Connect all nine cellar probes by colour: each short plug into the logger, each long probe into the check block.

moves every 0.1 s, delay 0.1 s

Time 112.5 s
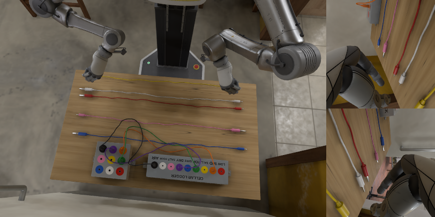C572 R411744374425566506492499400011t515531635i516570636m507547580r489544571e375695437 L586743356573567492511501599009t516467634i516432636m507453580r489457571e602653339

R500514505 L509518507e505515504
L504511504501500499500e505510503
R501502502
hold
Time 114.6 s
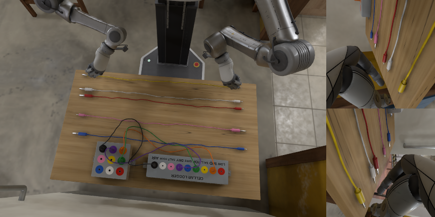C572 R411749382425566507491500400011t515531635i516570636m507547580r489544571e377697445 L590749364575566493510499599009t516467634i516432636m507453580r489457571e603660346

hold
hold
hold
hold
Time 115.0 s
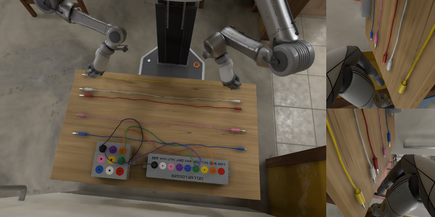C572 R411749382425566507491500400011t515531635i516570636m507547580r489544571e377697445 L590749364575566493510499599009t516467634i516432636m507453580r489457571e603660346

hold
L501499496502502504500e513491503
L501498492505504508500e527482507
L501498490506505509500e531479509
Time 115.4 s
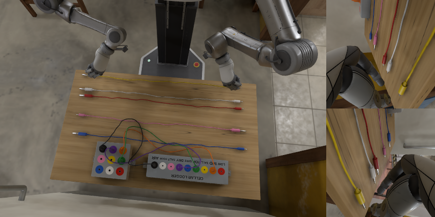C572 R411749382425566507491500400011t515531635i516570636m507547580r489544571e377697445 L589749362573568493512497599009t516467634i516432636m507453580r489457571e605659346

L501498491505505509500e528481510
L501498495503503506500
hold
hold
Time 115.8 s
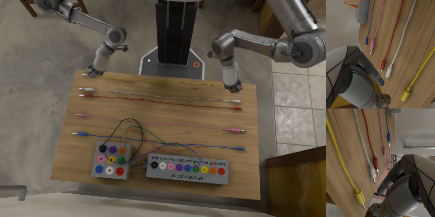C572 R412749382425566507491500400011t515531635i516570636m507547580r489544571e377697445 L589749359566575494518492598009t516467634i516432636m507453580r489457571e615651349

hold
hold
L501500501e512506507
Le529517519
